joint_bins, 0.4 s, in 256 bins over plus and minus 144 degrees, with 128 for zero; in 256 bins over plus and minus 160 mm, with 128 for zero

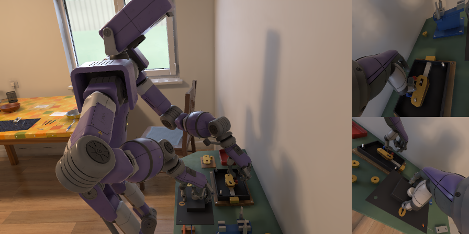R joints 18 82 -48 142 7 -59 82, 301 -260 88, 0 0 -100, 100 -3 0, 55, tips 16 12 125, 24 82 125, 6 81 125, -11 43 56. L joints 50 1 -50 82 23 -66 4, 479 -123 57, 0 0 -100, -69 73 0, 9, tips 17 -30 106, 18 -64 107, 6 -44 74, -10 -40 66. Torso joints 493. Base. Camera 266 -961 686, -2 92 -38, 100 -1 -6

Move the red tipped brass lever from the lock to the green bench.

128 128 128 128 128 128 128 106 127 128 128 129 128 128 128 128 128 128 128 128 128 128 128 127 128 129 127 25 128 128 128 128 128 128 128 128 128 128 128 128 128 128 128 128
